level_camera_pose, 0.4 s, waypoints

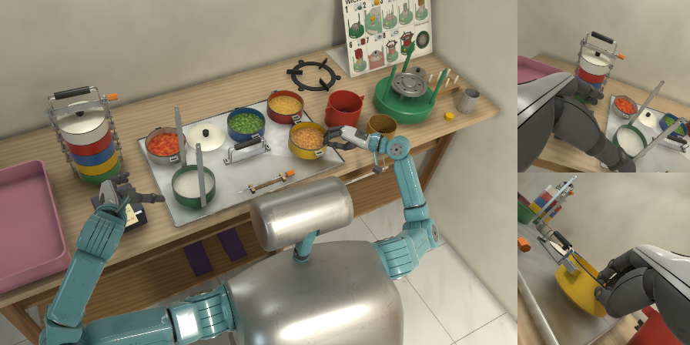R 276 1082 1020, -61 73 29, -67 -68 31, 0, tips 19 50 117, 24 60 123, 5 61 127. L -237 832 631, 55 54 64, 80 -10 -59, 96, tips 15 12 123, 21 -106 124, 4 -106 125. Base. Camera 1137, 3 77 64, 100 -4 0
R569771505439573529433432531000t500500500i500500500m500500500 L441708408555554564580490441096t500500500i500500500m500500500 B500500500

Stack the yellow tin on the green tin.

R569770505437572529435431531000t502517489i498487494m499486494
